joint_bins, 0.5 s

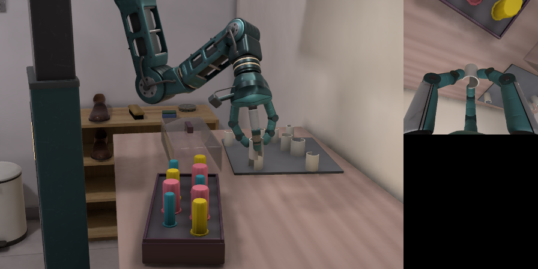R joints 47 7 121 -30 -100 -126, 301 -296 926, 16 -2 -99, 35 94 3, 28, tips 0 -23 152, 20 11 152, -20 11 152. Torso joints 722. Base. Camera -190 -1309 1279, 32 90 -29, 94 -33 1

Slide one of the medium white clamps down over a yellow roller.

196 149 111 144 135 105 23 128 128 128 128 128 128 128 128 128 128 128 128 128
